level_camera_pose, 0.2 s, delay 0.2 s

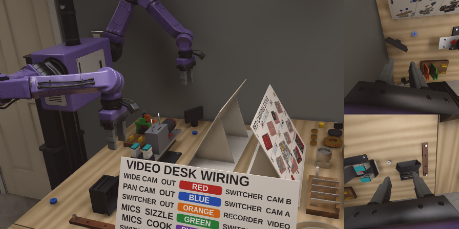R -221 506 1050, -1 100 0, -37 -1 -93, 54. L 36 505 1681, 0 100 0, -63 0 -77, 39. Base. Camera 755, -3 37 93, 100 8 0
R445626513499600500463499407054 L509626670500600500437500423039 B500500500

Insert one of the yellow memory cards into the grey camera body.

R444626513500600500463500407054 L508626671500600500437500423039 B403500500
